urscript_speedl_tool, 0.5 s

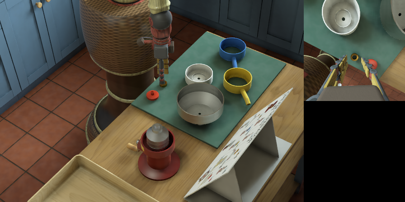R -14 1378 1502, 0 100 0, -8 0 -100, 50. Camera 1444, -3 71 70, 100 4 0

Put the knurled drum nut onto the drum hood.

speedl(in_tool([0.000, 0.003, 0.003, 0.00, 0.00, 0.00]), a=5)
rq_move(159)
